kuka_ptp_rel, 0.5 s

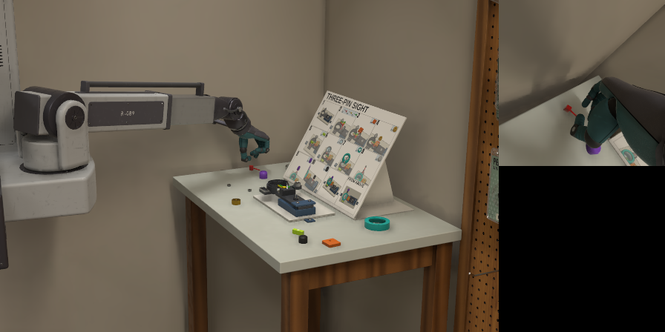R joints -32 82 166 -3 -40 5, 692 417 38, 7 3 -100, 87 48 7, 3, tips 18 32 104, 18 64 105, 7 36 87, -9 31 78, -18 32 70. Torso joints 704. Base. Camera -84 -1946 733, 30 91 -28, 95 -31 0

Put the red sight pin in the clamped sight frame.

PTP_REL {A1 -0.82, A2 -0.35, A3 23.7, A4 1.45, A5 -3.35, A6 -1.59}
